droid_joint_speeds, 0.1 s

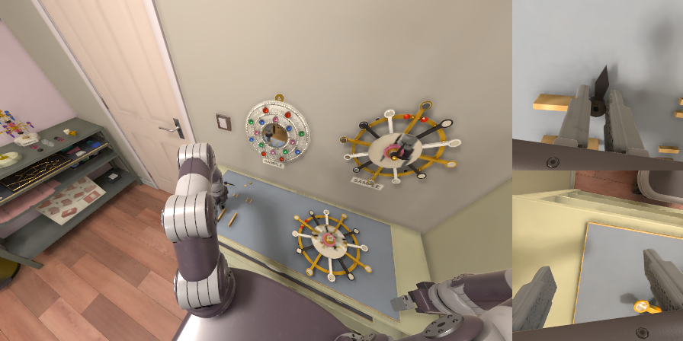R joints 41 18 29 115 1 17 -62, 293 -388 916, 0 0 -100, -34 94 0, 94. L joints 33 31 42 80 0 26 -129, 396 407 850, 1 1 -100, 99 -10 0, 20. Torso joints 731. Base. Camera 17 35 1609, 64 29 -71, 41 -91 0

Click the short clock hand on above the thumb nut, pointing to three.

[-0.01, 0.00, 0.00, 0.00, -0.01, 0.01, 0.02, 0.01, -0.60, -0.35, 0.11, 0.37, -0.03, -0.05, -0.20, 1.00, -0.001, 0.000, 0.000, 0.00]
